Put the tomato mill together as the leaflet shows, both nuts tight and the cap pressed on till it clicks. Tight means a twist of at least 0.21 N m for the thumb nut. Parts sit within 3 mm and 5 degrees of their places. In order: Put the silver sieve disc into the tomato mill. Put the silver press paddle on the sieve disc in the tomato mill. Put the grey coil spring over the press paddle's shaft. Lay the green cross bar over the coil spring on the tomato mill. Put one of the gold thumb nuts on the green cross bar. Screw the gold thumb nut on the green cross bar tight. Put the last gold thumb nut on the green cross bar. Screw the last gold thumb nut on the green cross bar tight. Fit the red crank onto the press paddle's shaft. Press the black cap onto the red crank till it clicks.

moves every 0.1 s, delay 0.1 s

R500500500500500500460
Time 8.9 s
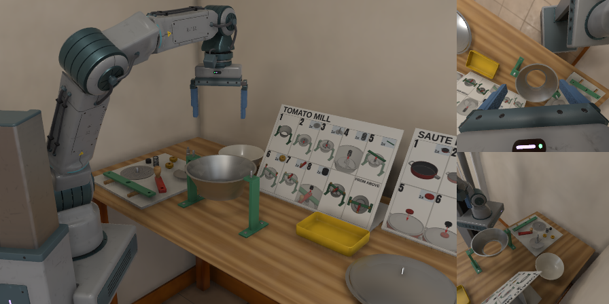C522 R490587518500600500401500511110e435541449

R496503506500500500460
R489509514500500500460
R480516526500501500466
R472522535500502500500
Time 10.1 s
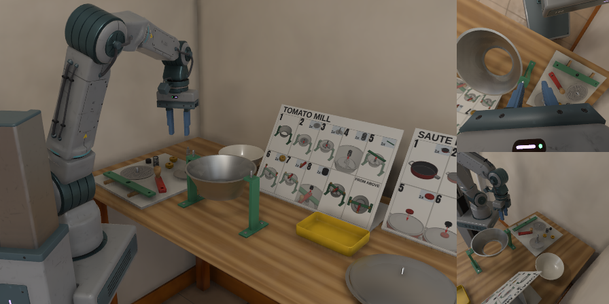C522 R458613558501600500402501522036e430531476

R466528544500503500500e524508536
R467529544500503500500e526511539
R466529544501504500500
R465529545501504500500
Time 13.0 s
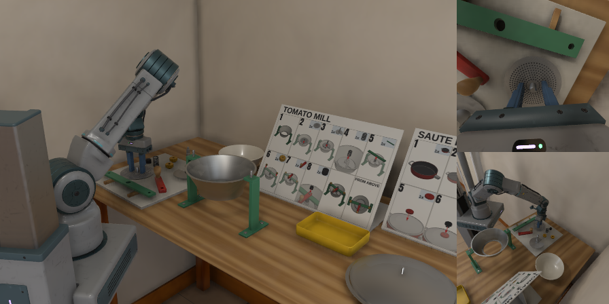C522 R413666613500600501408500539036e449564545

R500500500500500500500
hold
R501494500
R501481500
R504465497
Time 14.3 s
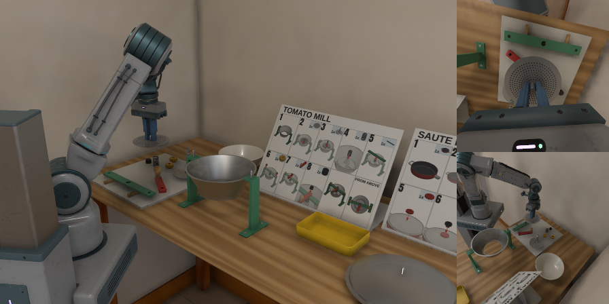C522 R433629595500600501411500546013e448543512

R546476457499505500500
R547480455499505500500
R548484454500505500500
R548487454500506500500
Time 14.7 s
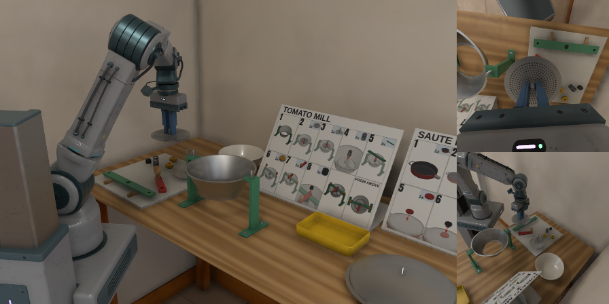C522 R452618577501600501415500553013e445537491

R548491454499506500500
R548496454499505500500
R549502453499505500500
R546510456500505500500
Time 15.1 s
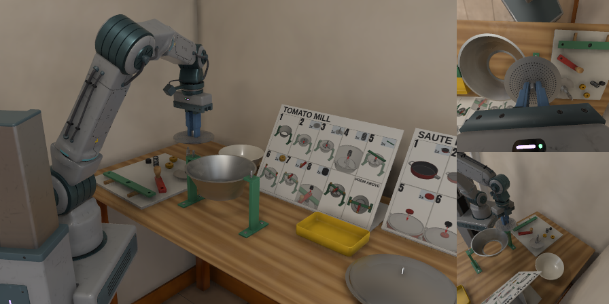C522 R472614558500600501420500560013e444537476

R538523464500505499500
R527535474499505499500
R515544486499504499500
R505543495500503500500
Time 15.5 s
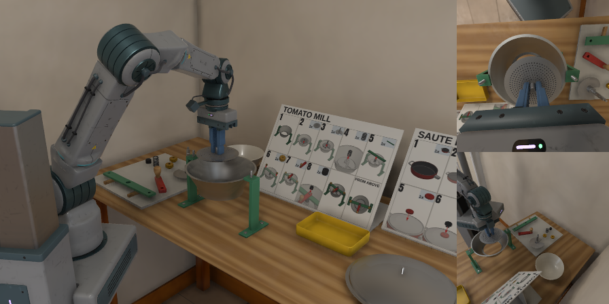C522 R489623542501600500424500565013e448541467

R500531500
R499516500
R499506501
R500501500
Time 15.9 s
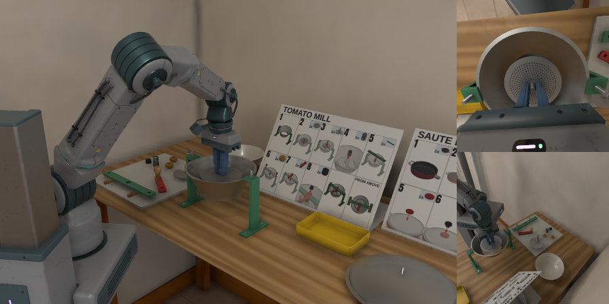C522 R490637541501600500426500567013e454545468

hold
hold
R500504500
R500509499
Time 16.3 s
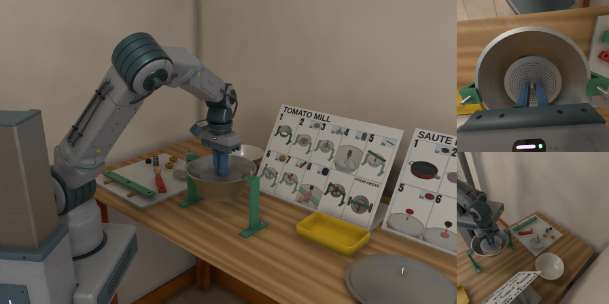C522 R490638541501600500426500567013e454545468

R500513499
R500515500
R500515500
R500513500
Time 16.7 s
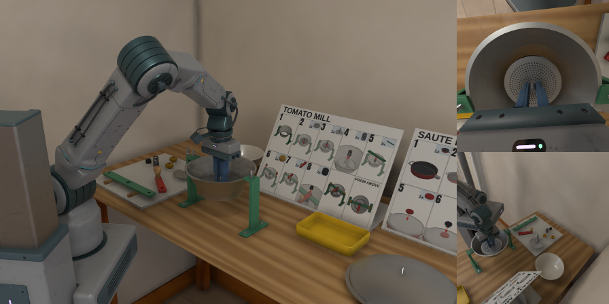C522 R490644541501600500426500567013e456547469

R499510500
R499507500
R500504500
hold
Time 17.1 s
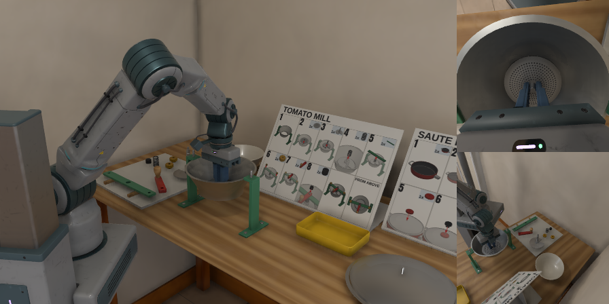C522 R490648541501600500426500567013e458548469

hold
R500500500500500500525
hold
hold
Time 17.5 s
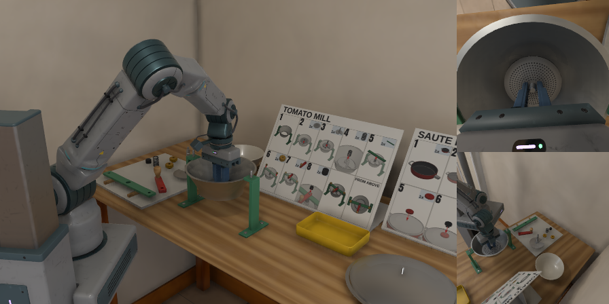C522 R490648541501600501426500567033e458548469

hold
R500493500
R500481500
R499466502500498500500
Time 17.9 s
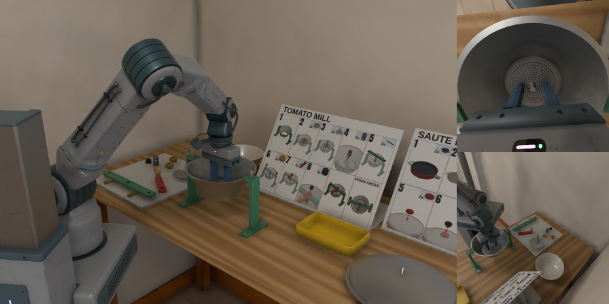C522 R490646541500600500426500567038e458548469

R497453507500495500500
R493448517500489500500e489492501
R487451530500481500500
R482462543500475500500
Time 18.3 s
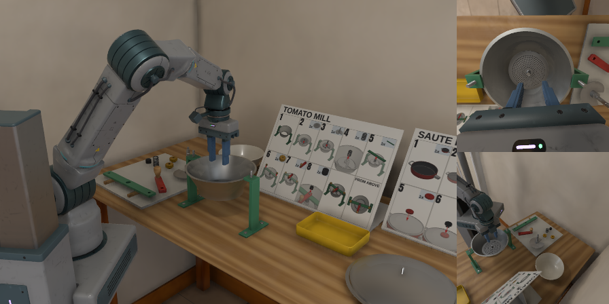C522 R487624547501600501416500555038e452543469

R478477553500473501500
R476493559500473501500
R475505560500473500500
R474513559500474500500
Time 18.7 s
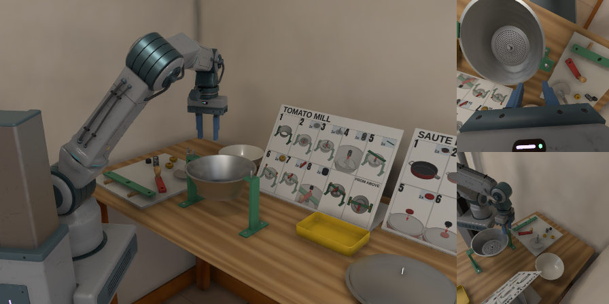C522 R479618568500600501403500523038e458546480

R475517558500474500500
R476520557500474500500
R475521557500474500500
R477522552501474500500
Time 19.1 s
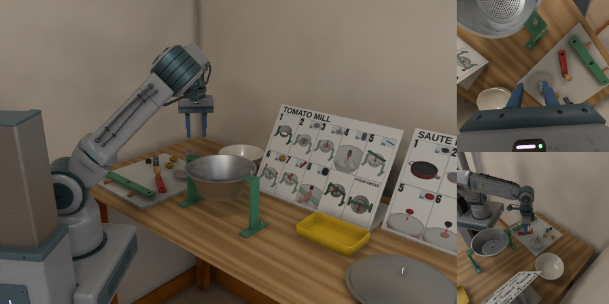C522 R468626592499600500401499484038e466555502

R481525544501476500500
R487524531501482500500
R493521517500490500500
R497514506
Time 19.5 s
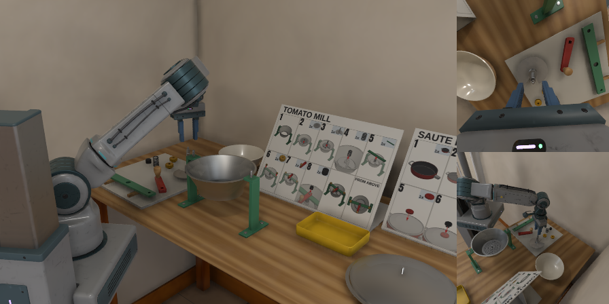C522 R461635609499600500411499455038e469566521

R500506501501499500500
R500501500
hold
R500500500
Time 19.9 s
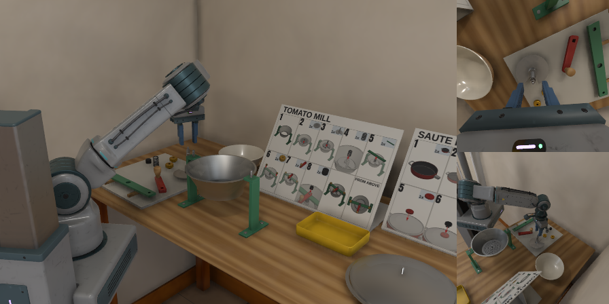C522 R460638610499600500412499453038e470568523

R500504500
R499510501
R499518502
R499525501500501500500
R500528500
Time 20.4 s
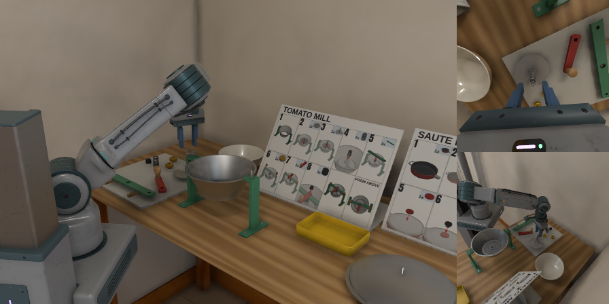C522 R460642610499600500412499453038e471570524

R500526500
R499520500
R500514500
R500508500
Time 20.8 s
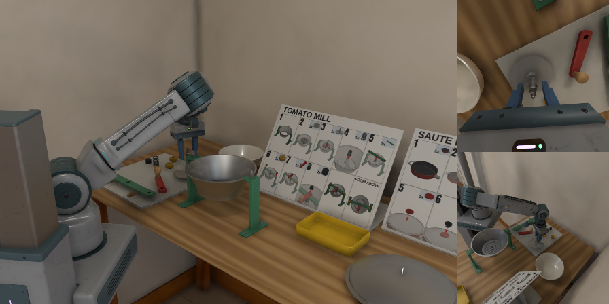C522 R460653610499600500411499454038e473574525

R500504500
hold
hold
hold
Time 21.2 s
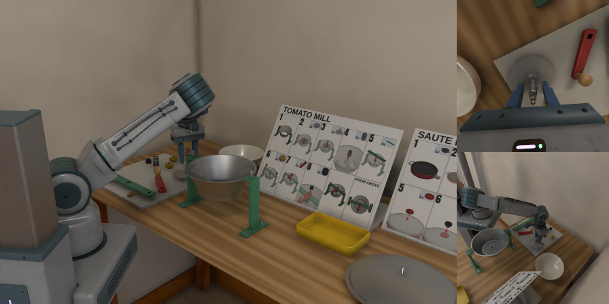C522 R460655610499600500411499454038e473575526

R499500500500500500462
hold
hold
hold
R500492500
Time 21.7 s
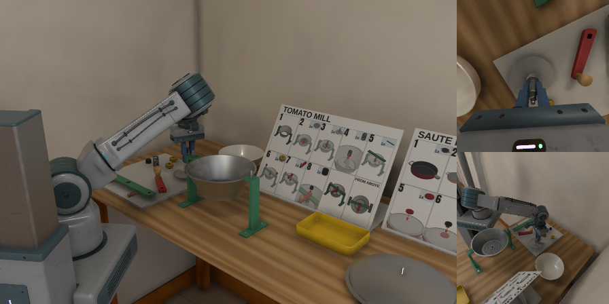C522 R460655610499600500411499454014e473575526

R500479500
R502464496500502500500
R505453489500506500500
R508448483500517500500
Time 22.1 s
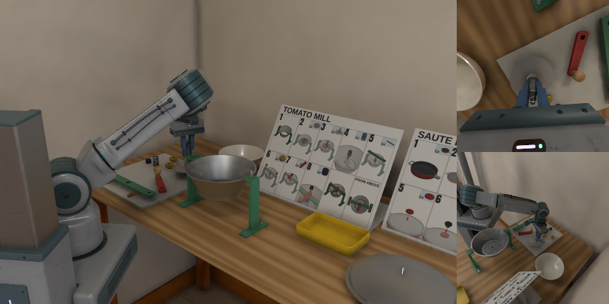C522 R460647610499600500411499455014e472572524

R510448479500531500500
R511450476500541500500
R512452472499546500500
R514455468499548500500
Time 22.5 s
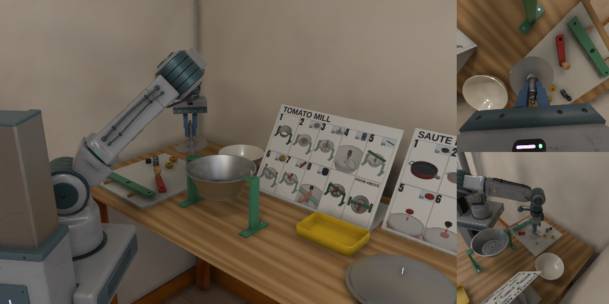C522 R464626601499600501400499494014e466558513

R515458465500548499500
R517463460500548499500
R519469457499548500500
R521475454499548501500
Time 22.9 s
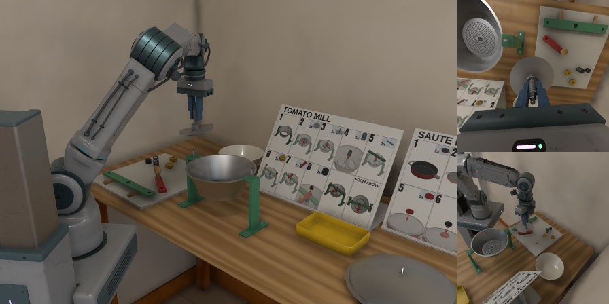C522 R470608586500600501420500561014e454544499

R522481451500548500500
R521488449500548499500
R521496449500548500500
R522505450499548501500e467487490
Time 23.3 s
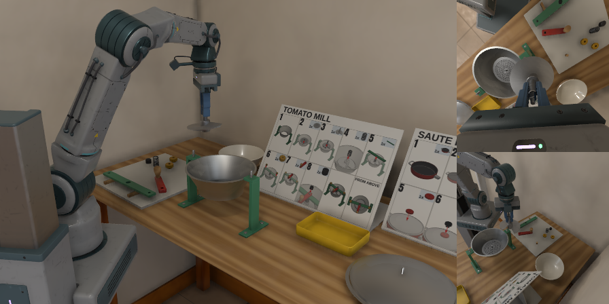C522 R480600563500600501489499599014e435532486

R521514451499548500500
R517526459499548500500
R513539470500548500500
R509545481500543500500
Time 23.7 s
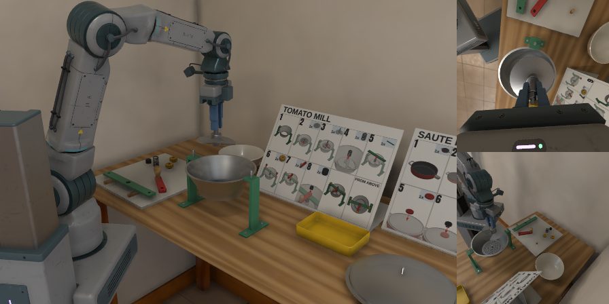C522 R488607546500600500549500587014e428530484

R504543491499535500500
R500534497500523500500
R500525500500511499500
R499514500
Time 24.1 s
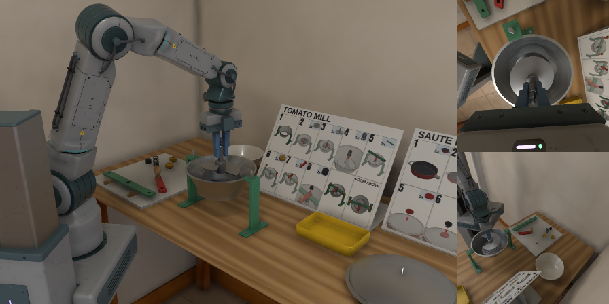C522 R490625541500600500586500551014e433532484

R500505501500500500500
R500500500
R500499500
hold
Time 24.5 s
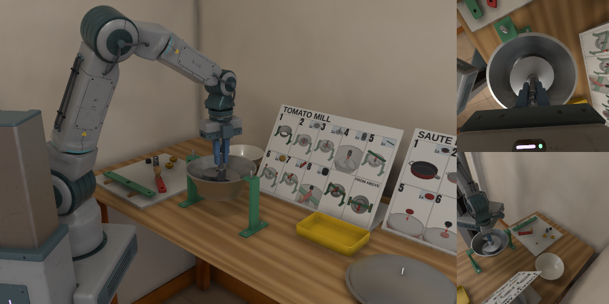C522 R490629541500600500587500549014e435532484

R500500500
R500501499500501499500
R500503499
R500504500
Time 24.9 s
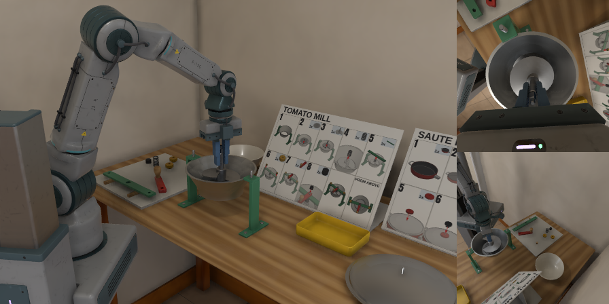C522 R490629541501600500588499548014e434532484

R500505500
R500505500
R499504500
R500504500
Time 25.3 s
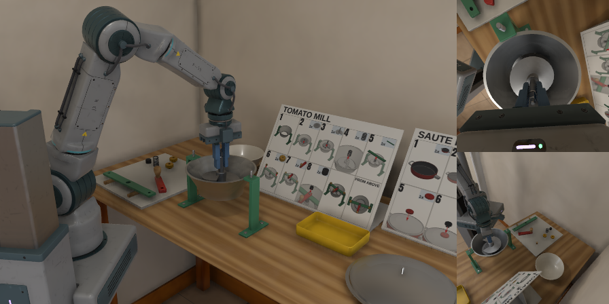C522 R490632541501600500588499548014e436533484

R500505500
R500505500
R500505500
R500505500
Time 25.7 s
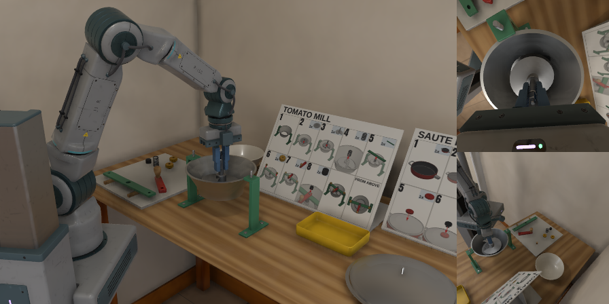C522 R490634541501600500588499548014e437533484

R500505500
R500505500
R500503500
hold
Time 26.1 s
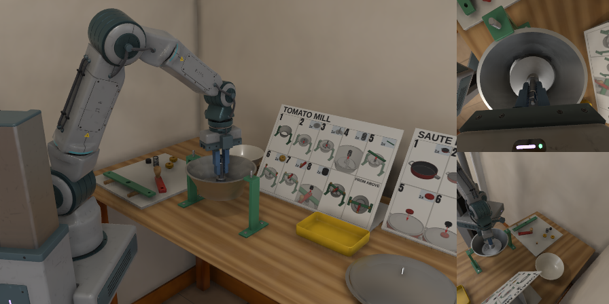C522 R490636541501600500588499548014e438534484

hold
R500501500499500500526
hold
hold
hold
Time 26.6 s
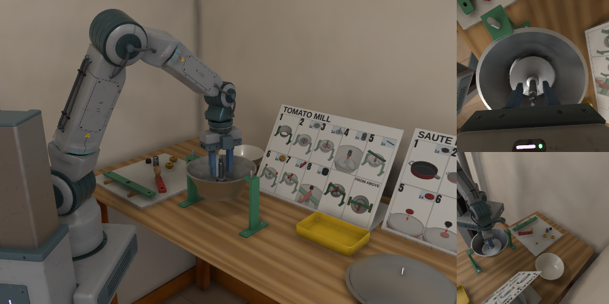C522 R491637541501600499588500548040e439534484

R500493500
R500481500
R499467501
R499458501
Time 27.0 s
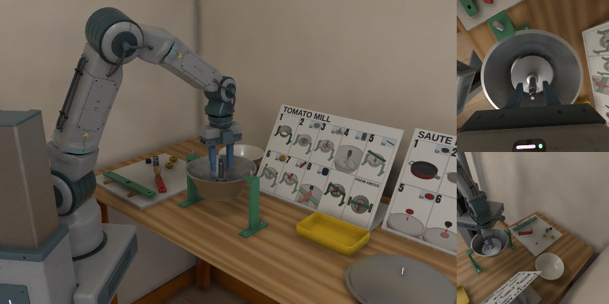C522 R490631541501600499588499548040e437533484

R494460509500499500500
R484469523500497500500
R474482538500492501500
R467493547500485501500e502501514
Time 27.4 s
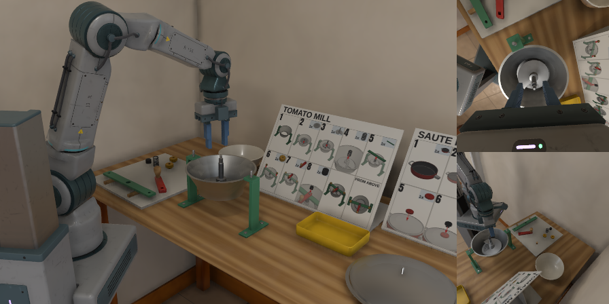C522 R486616547501600500586499551040e429530486

R465502551500481500500
R463507553500480500500
R464512552501480501500
R465516552501480501500
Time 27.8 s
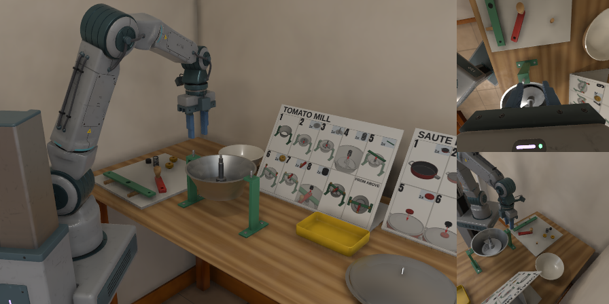C522 R470617569501600500569500572040e433532492

R465519551501480500500
R465522550500480500500
R466524549500480500500
R466526549501479500500e516522544
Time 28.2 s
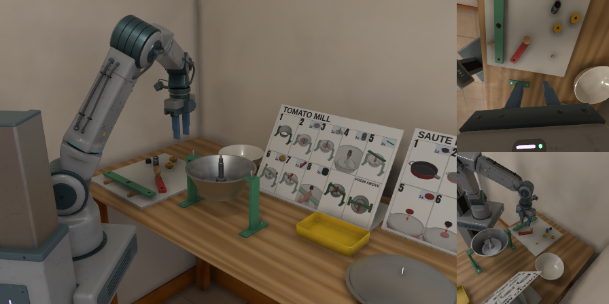C522 R455626590500600500545500589040e444539505

R466526548501479500500e511523545
R466526548501480500500
R467528547501480500500
R467529547501480500500
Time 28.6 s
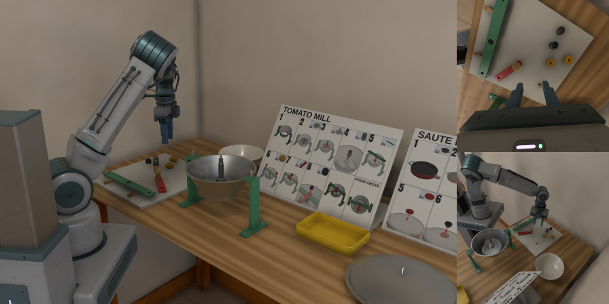C522 R439638613500600500512500599040e450553530

R470530542500481500500
R476531535500483500500
R484527525501488500500
R492520513501494500500e504521515
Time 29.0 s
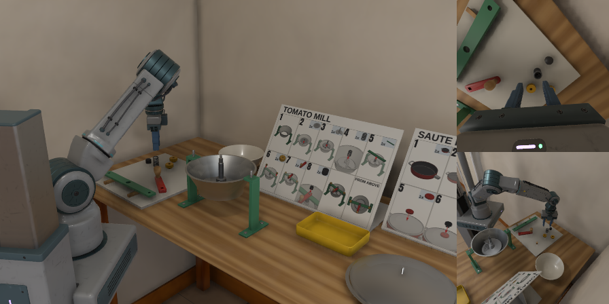C522 R429650627500600500490500599040e449564544

R497512505e508515506
R500506501
hold
hold
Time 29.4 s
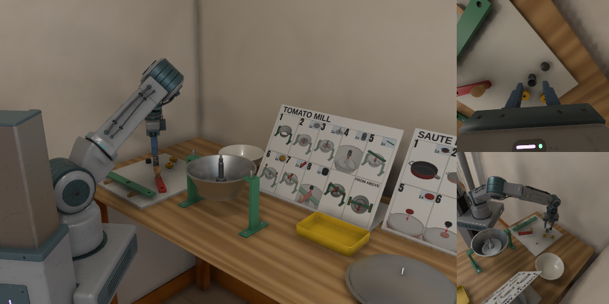C522 R427654630500600500487500599040e451570549

hold
hold
R501506499
R502513499
R502518499
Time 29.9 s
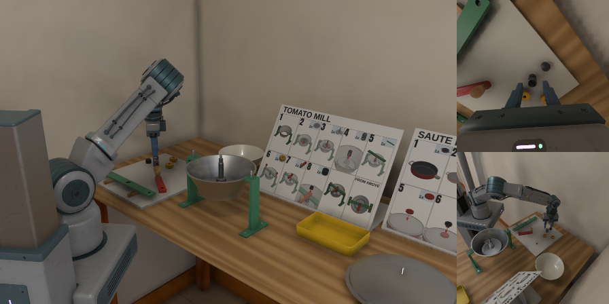C522 R428656629500600501487499599040e451570548

R500519499
R499515500
R500510500
R500505500
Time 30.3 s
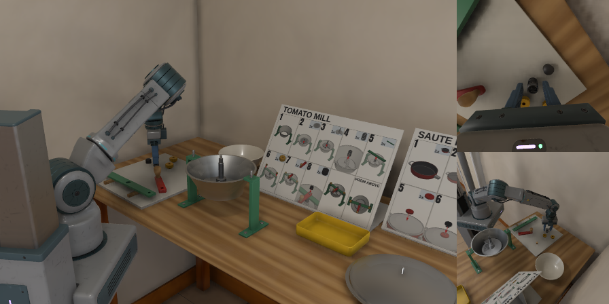C522 R428663629500600500487499599040e452573550

R500502500
hold
hold
R500500500500500500460
hold
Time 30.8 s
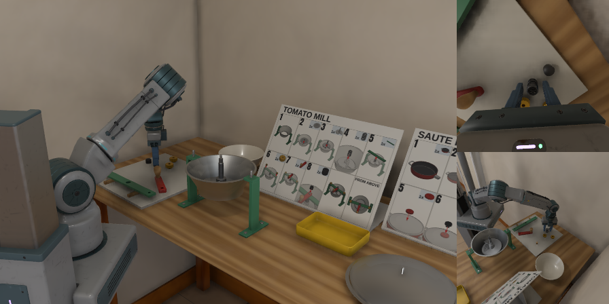C522 R428664629500600501487499599040e452574550

hold
hold
R501494498
R504483495
R511472485500499500500
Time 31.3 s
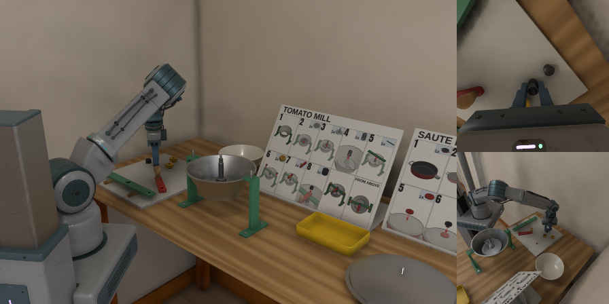C522 R428663629500600501487499599023e452574550

R519466472500496500500
R526464462500492501500
R530464457499488501500
R531464456499485500500
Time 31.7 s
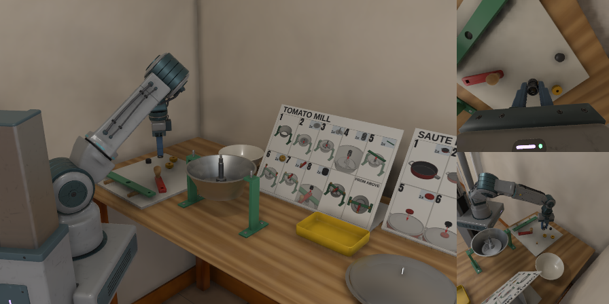C522 R435650619500600501481499598023e457564537

R532464455499484500500
R532465454499484500500
R532465454499483500500
R531465454499483501500
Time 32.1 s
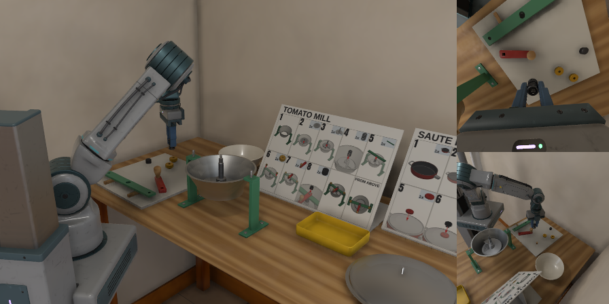C522 R451633597500600501457499590023e461552509

R532466454499484501500
R533467454500484500500e502495450
R533467454500484500500e502499451
R533470452499484500500e502502453
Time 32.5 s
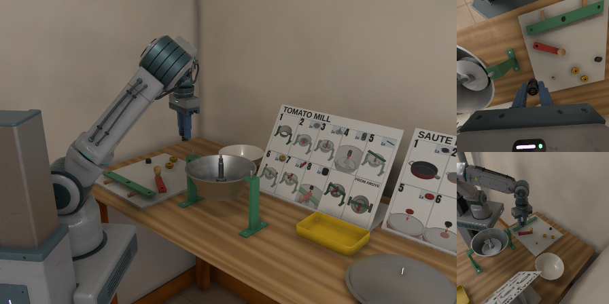C522 R462621580500600501439499579023e462549493

R535476451499483500500
R536483449499483500500
R537490447500484500500
R535500450500486500500e506518457
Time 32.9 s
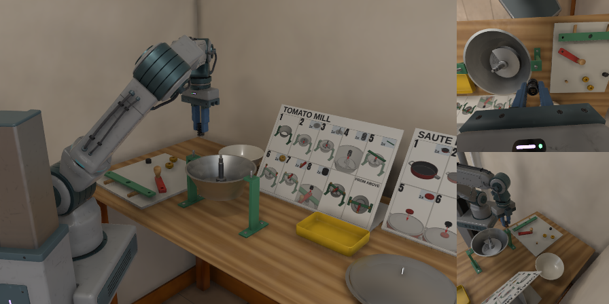C522 R477610560500600500421500562023e462551473

R530511457499488500500
R521517471499492500500
R510517486
R503512495500499500500
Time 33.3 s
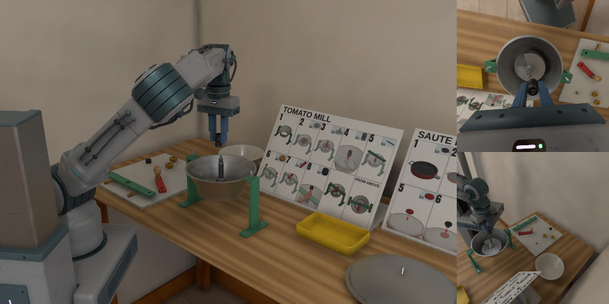C522 R489613542500600500412500547023e464558457

R501506499
hold
hold
R499505500
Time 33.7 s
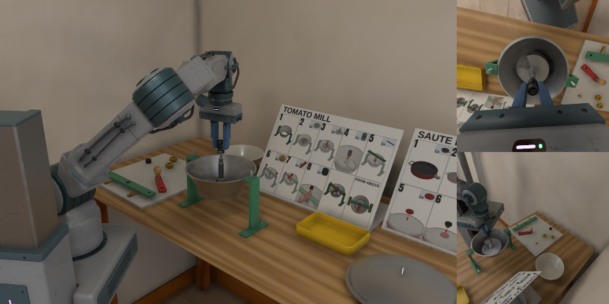C522 R490616541500600500411500546023e465559456

R499510500
R500514500501500499500
R500517500e505507496
R500518500e506508497
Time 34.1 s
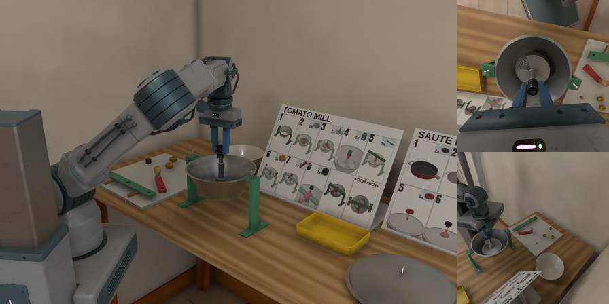C522 R490621541501600501411500546023e466560456

R500519500
R499519501
R500518500
R500517500
